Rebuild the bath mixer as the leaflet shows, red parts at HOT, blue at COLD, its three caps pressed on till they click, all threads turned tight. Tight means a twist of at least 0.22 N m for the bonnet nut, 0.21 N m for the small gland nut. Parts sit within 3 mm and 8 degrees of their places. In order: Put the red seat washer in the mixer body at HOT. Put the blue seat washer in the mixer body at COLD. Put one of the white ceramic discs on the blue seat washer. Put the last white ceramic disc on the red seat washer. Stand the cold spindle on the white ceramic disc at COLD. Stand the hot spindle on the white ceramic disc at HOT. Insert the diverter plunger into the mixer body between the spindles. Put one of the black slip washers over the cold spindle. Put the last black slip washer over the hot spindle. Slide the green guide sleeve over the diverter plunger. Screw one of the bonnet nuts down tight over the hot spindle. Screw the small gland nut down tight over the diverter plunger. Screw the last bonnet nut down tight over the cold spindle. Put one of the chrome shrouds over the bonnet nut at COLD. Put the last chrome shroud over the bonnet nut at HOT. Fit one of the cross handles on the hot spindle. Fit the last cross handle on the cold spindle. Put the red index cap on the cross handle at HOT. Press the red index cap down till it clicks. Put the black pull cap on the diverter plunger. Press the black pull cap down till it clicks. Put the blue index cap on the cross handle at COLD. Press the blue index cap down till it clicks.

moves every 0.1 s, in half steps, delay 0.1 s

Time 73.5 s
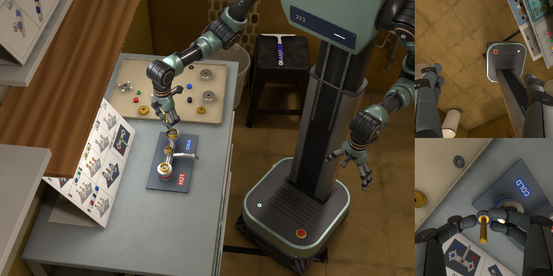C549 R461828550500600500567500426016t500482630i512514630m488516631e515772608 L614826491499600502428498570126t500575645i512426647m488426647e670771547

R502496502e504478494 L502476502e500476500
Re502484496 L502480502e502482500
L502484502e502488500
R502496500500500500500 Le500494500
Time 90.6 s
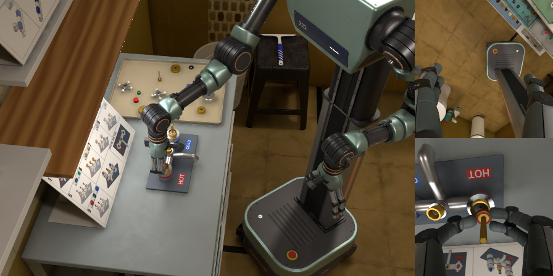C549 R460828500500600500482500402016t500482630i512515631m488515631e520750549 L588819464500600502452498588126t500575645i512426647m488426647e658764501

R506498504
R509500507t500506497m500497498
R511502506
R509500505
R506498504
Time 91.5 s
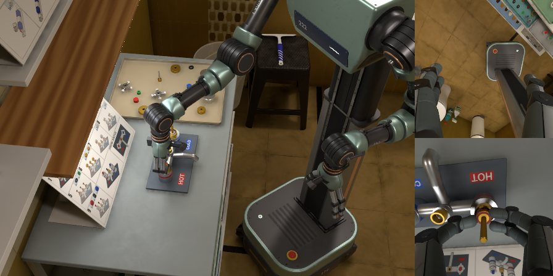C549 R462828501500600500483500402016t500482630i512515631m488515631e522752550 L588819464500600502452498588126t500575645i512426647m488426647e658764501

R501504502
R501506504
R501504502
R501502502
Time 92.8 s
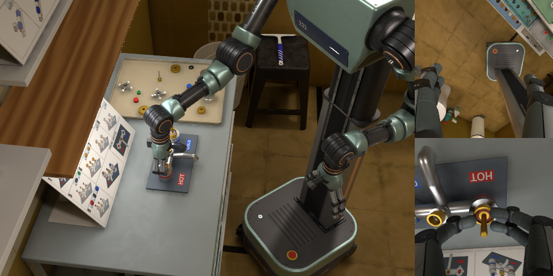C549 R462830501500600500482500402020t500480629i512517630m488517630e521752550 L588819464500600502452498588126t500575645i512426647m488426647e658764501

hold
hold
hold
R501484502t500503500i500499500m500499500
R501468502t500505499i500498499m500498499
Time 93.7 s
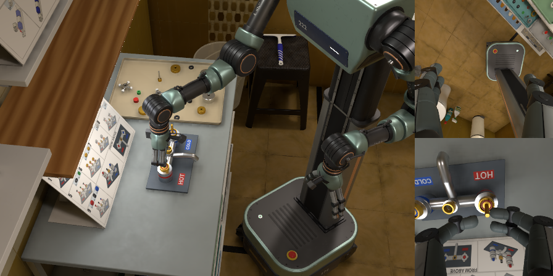C549 R462819503500600500482500402016t500483628i512516630m488516630e524754552 L588819463500600502452498588126t500575645i512426647m488426647e658764501

R491486602500510500500i500499500m500499500
R487494610500512500500i500500501m500500501
R489502609501514497500
R490504607501514497500
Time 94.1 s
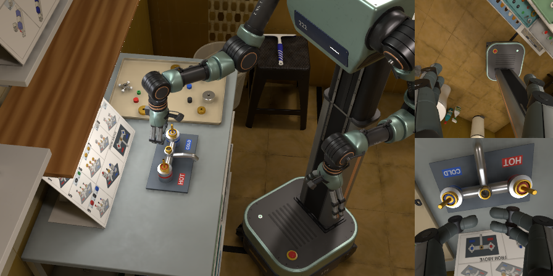C549 R460816526500600500475500403017t500483629i512516631m488516631e527762566 L588819464500600502452498588126t500575645i512426647m488426647e658764501

R491506602500512500500
R491506602500512500500i500500499m500500499
R491508602500514500500
R491510602500514500500
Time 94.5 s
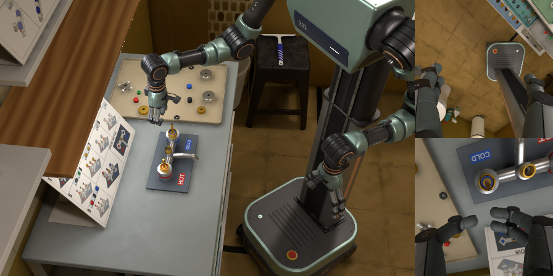C549 R457818551500600500464500407017t500483629i512517630m488517630e526766590 L588819464500600502452498588126t500575645i512426647m488426647e658764501

R490510607500514500500
R489510603500512500500
R491512602500512500500
R491512604500514500500
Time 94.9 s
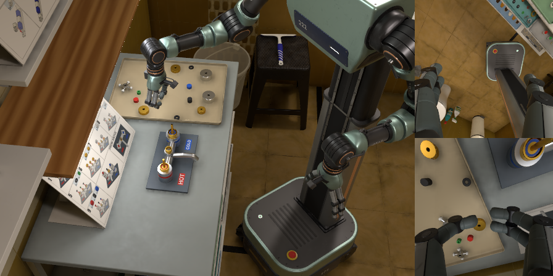C549 R454821574500600500455500411017t500483629i512517630m488517630e524762611 L588819464500600502452498588126t500575645i512426647m488426647e658764501

R493512602500514500500
R492512600500512500500
R491512602500512500500
R491514602500514500500
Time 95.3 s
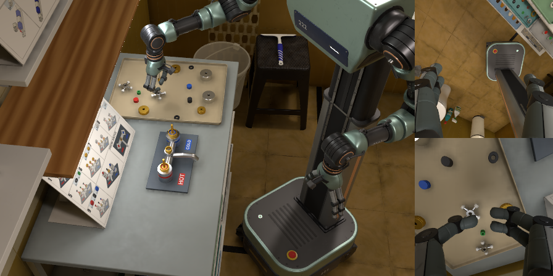C549 R452824593500600500448500415017t500483629i512517630m488517630e524756624 L588819464500600502452498588126t500575645i512426647m488426647e658764501

R491516602501514502500
R492516600501512502500
R493516586500512500500
R495514571502512499500
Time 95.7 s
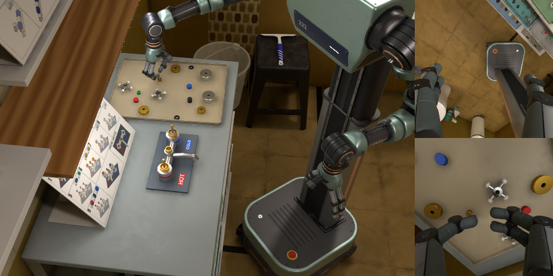C549 R450828617500600499438500421017t500483629i512517630m488517630e523746637 L588819464500600502452498588126t500575645i512426647m488426647e658764501

R497512548502510499500
R499512530501508502500
R501506514501506502500
hold
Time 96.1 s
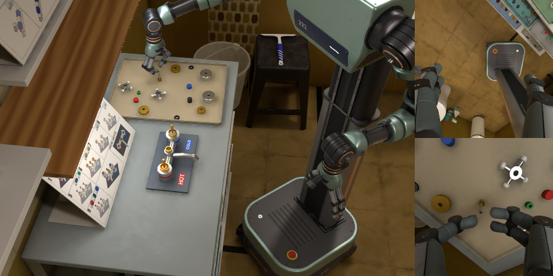C549 R449831625500600500434500425017t500483629i512517630m488517630e522745638 L588819464500600502452498588126t500575645i512426647m488426647e658764501

hold
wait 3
R502496495
hold
hold
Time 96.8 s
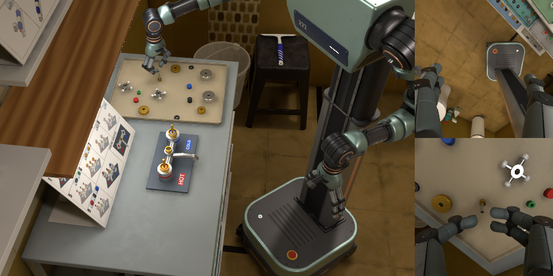C549 R449831625500600500433500426017t500483629i512517630m488517630e522745638 L588819464500600502452498588126t500575645i512426647m488426647e658764501

hold
R504510500
R505522502
R505534502
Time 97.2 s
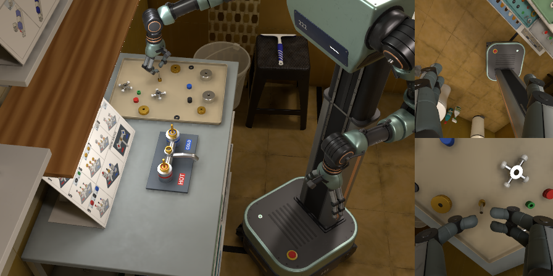C549 R449833625500600500433500426017t500483629i512517630m488517630e523746637 L588819464500600502452498588126t500575645i512426647m488426647e658764501

R507540502
R507540502
R505540502
R504534500
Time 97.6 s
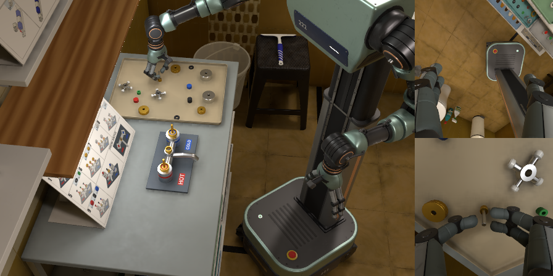C549 R450840625500600500433500426017t500483629i512517630m488517630e522750633 L588819464500600502452498588126t500575645i512426647m488426647e658764501

R502524499
R502516499
R503508501
R503502501
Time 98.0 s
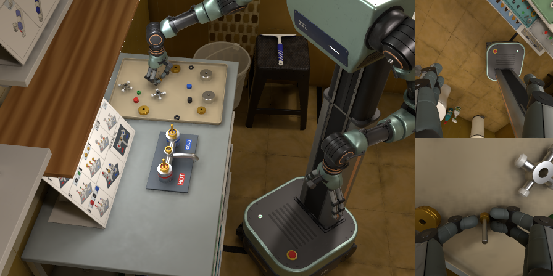C549 R450847625500600500433500426017t500483629i512517630m488517630e521752628 L588819464500600502452498588126t500575645i512426647m488426647e658764501

hold
hold
Rt500504500i500496500m500496500
Rt500505500
Ri500495500m500495500
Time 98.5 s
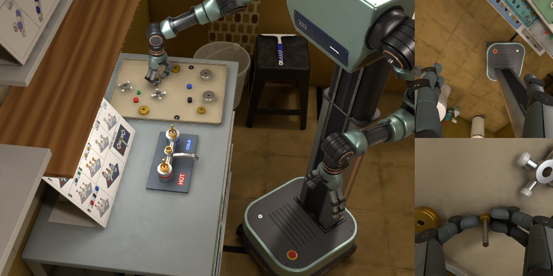C549 R450847625500600500433500426016t500483629i512516630m488516630e521752628 L588819464500600502452498588126t500575645i512426647m488426647e658764501

Rt500503500i500495500m500495500
Rt500498500i500495500m500500501
Ri500498500m500501500
Rt500501499i500500499m500499499
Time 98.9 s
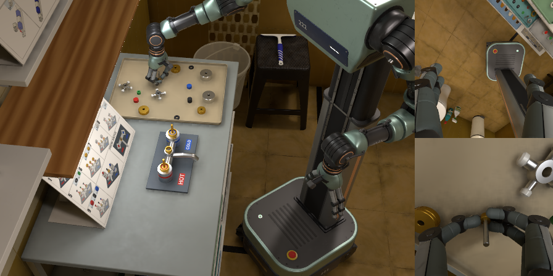C549 R450847625500600500433500426008t500486630i512510631m488512631e521752628 L588819464500600502452498588126t500575645i512426647m488426647e658764501

Rt500503499m500498499
Ri500500499
hold
Ri500498500
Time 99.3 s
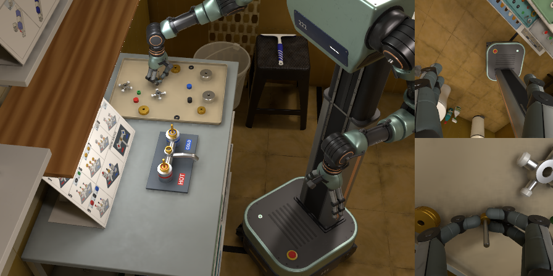C549 R450847625500600500433500426007t500487629i512511630m488512631e521752628 L588819464500600502452498588126t500575645i512426647m488426647e658764501

Rm500497499
hold
R502496499
R502490499
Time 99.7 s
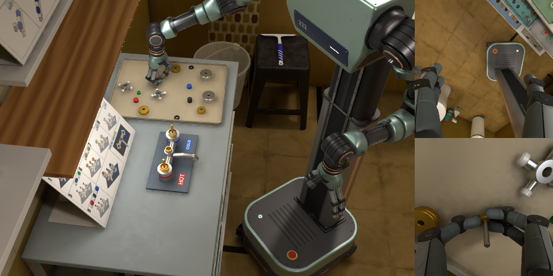C549 R450847625500600500433500426007t500487629i512510630m488512631e521752628 L588819464500600502452498588126t500575645i512426647m488426647e658764501

R503480497
R504468483
R508458467
R511454440500496500500
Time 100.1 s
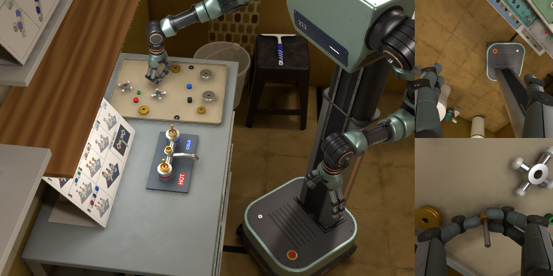C549 R450844624500600500433500426007t500487629i512510630m488512631e522751630 L588819464500600502452498588126t500575645i512426647m488426647e658764501

R514452415500494500500
R517456405499492498500
R517458401499490498500
R515458402500490500500
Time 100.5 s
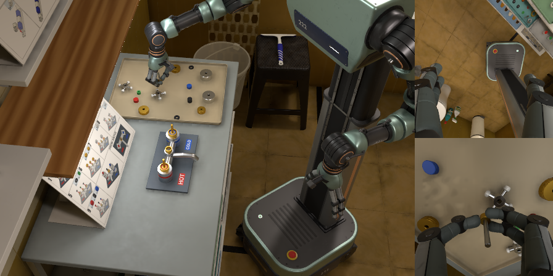C549 R453833605500600500437501422007t500487629i512510630m488512631e526754629 L588819464500600502452498588126t500575645i512426647m488426647e658764501

R515460402498490501500
R516464404498488501500
R516466404500488500500
R517466401500490500500
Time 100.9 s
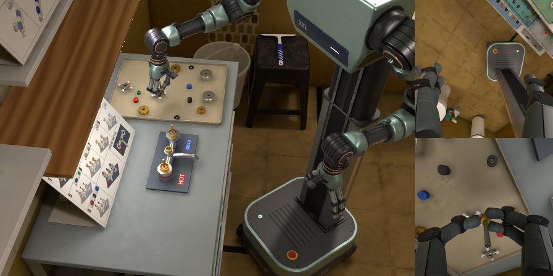C549 R456826587500600500443500418007t500487629i512510630m488512631e527759622 L588819464500600502452498588126t500575645i512426647m488426647e658764501

R517468401500490500500
R516470399500488500500
R515472402500488500500
R516476399500490500500
